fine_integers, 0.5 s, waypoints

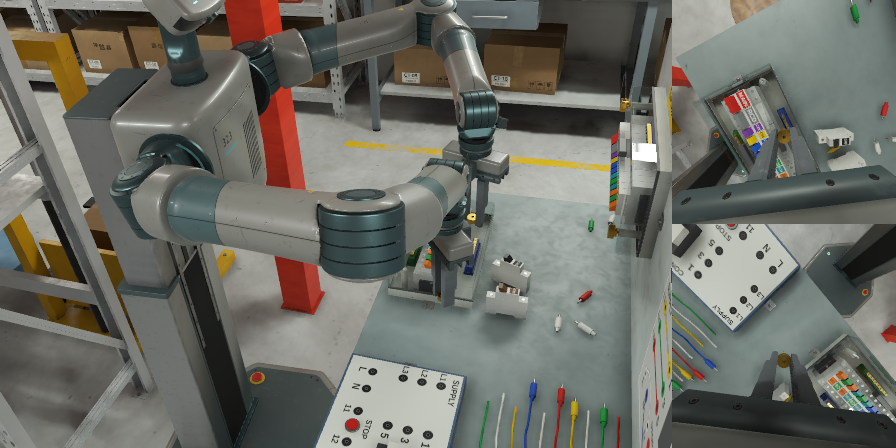R 528 -92 111, 0 0 -100, -55 83 0, 22. L 563 158 110, 0 0 -100, 93 -38 0, 22. Base. Camera 624 -988 977, -25 76 -61, 97 24 -9
52812,-9248,11108,9041,-30056,14,2205,56258,15816,11002,26041,17549,-16,2205,0,0,0

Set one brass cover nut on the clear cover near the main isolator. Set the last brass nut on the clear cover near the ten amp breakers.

44151,1586,10908,15881,-27069,-132,1135,57346,26389,10002,20096,24145,-3,1069,-4,-2,-3
